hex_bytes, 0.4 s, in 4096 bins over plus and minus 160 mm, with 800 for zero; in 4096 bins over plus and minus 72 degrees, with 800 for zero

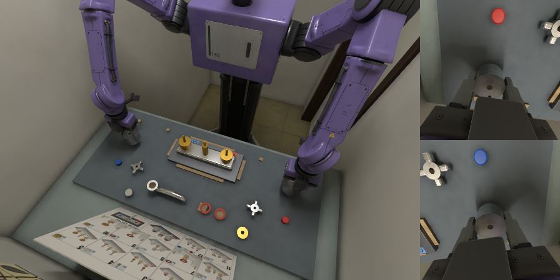R -323 677 476, 0 100 0, -93 0 36, 52. L 263 676 265, 1 100 0, -93 1 36, 52. Base. Camera 744, -1 83 55, 100 2 0

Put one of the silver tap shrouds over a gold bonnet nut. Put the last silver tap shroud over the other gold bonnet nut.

79A4D85818008008008267D1B5A5757F87FB7FE83F800800800
